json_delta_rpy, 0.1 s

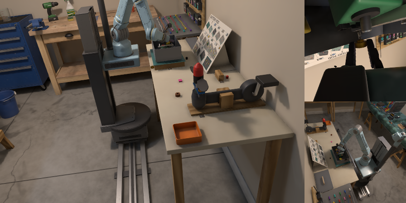R 432 -215 967, 70 51 -50, -58 81 0, 24. Base. Camera 226 -1924 1539, 1 85 -52, 99 -7 -11

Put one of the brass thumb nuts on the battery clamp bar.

{"arm": {"position": {"x": 0.3, "y": -0.6, "z": -0.8}, "grip": 0.00}}
